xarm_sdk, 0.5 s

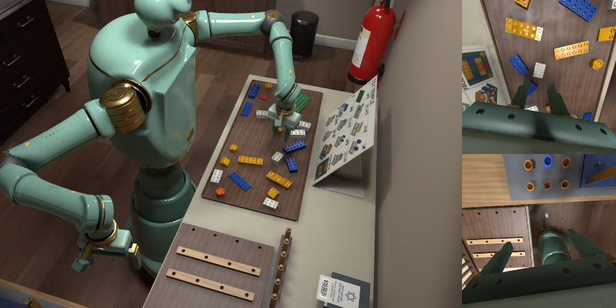R 158 -562 225, 0 0 -100, -99 -17 0, 110. L 466 117 139, 0 2 -100, -95 32 0, 37. Base. Camera 546 -927 1091, -18 68 -72, 96 28 2
right.set_servo_cartesian([157.5, -562.2, 225.4, -179.8, -0.1, -80.1])
right.set_gripper_position(850)
left.set_servo_cartesian([465.9, 116.6, 138.6, 180.0, 0.9, -108.9])
left.set_gripper_position(283)
base.move(0.0, 0.0, 0.0)

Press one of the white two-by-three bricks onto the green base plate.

right.set_servo_cartesian([157.7, -562.4, 225.2, -179.8, -0.1, -80.1])
left.set_servo_cartesian([466.1, 117.9, 58.9, 180.4, 0.9, -108.3])
